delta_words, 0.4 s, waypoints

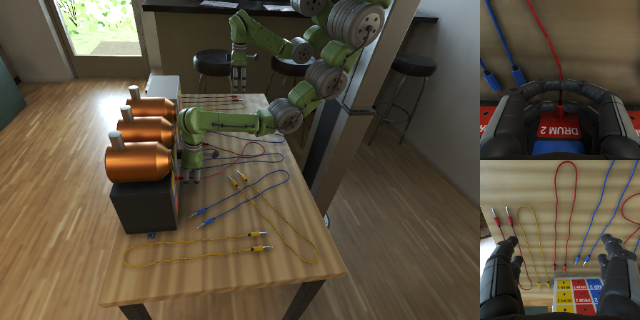R 18 485 1096, 0 100 0, 13 0 -99, 126, tips 18 -74 147, 18 74 147, -18 74 147, -18 -74 147. L -138 651 622, -10 99 -1, 15 1 -99, 0, tips 19 7 130, 18 -4 130, -18 -11 129, -18 12 129. Base. Camera 672, 4 66 75, 100 -6 0

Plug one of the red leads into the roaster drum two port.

R right 0 L right 1 up 1 away 1 tipaway 0 open 36t500520501i500477500m500484502r500515502 B500500500
